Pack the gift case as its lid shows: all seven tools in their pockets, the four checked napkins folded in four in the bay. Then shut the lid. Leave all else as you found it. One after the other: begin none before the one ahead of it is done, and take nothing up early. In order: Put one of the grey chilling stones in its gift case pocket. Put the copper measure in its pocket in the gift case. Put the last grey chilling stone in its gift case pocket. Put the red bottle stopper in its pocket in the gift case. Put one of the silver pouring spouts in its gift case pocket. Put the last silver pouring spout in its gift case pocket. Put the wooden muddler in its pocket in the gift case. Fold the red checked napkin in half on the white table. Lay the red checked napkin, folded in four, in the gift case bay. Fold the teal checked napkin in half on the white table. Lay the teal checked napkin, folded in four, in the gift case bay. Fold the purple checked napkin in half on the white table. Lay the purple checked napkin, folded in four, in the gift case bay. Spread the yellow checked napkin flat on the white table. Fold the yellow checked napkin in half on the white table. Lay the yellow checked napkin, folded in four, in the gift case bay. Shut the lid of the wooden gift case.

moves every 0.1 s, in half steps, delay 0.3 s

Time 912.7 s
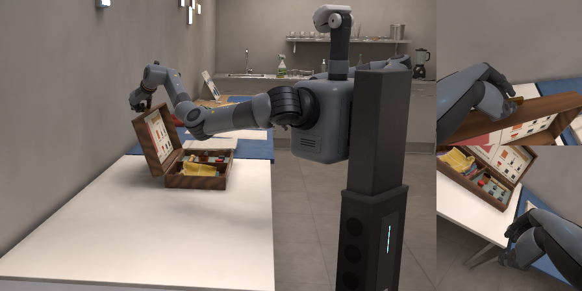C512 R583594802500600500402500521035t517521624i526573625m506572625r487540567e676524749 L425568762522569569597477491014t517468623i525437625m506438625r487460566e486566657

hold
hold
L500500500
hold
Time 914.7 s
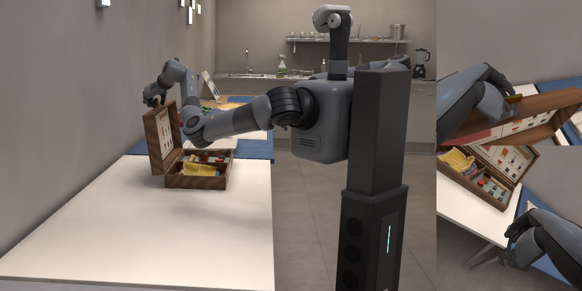C512 R583594803500600500402500521035t517521624i526573625m506572625r487540567e676524749 L439562761512574566599492491018t516470624i525436625m506436625r487460567e486571653

L532498499497502508500
L532500499499500506500m500502499
L532500497499500506500t500501500i500499500m500501499
L530502497497500508500
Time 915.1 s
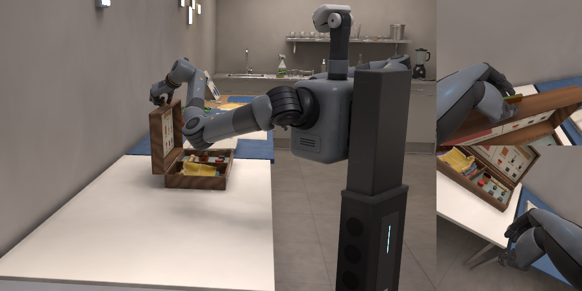C512 R583594802500600500402500521035t517521624i526573625m506572625r487540567e676524749 L446561761506576565600499491017t516470624i525437625m506436625r487460567e486573651

L530504497497500508500
L530504497497500506500
L530504497497500506500m500500501
L530506497497500508500
